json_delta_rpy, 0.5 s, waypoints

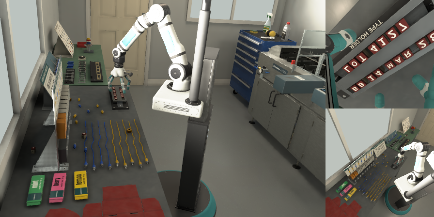R 499 -127 80, 0 0 -100, 92 39 0, 114, tips 0 -65 147, 110 -36 131, 38 53 147, -38 52 147, -108 -35 134. Base. Camera -221 1751 883, 19 -89 -42, -97 -24 8

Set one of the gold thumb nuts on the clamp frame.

{"arm": {"position": {"x": -9.2, "y": -8.7, "z": 7.0}, "rotation": {"roll": 0.0, "pitch": 0.0, "yaw": -6.0}, "index": {"index_x": 2.5, "index_y": -1.0, "index_z": -2.6}, "middle": {"middle_x": 0.3, "middle_y": 0.0, "middle_z": 0.0}, "ring": {"ring_x": 0.0, "ring_y": -0.3, "ring_z": 0.0}, "little": {"little_x": -4.9, "little_y": -1.5, "little_z": -4.8}}, "base": {"forward": 0.4, "left": -0.7, "turn_left": 0.0}}
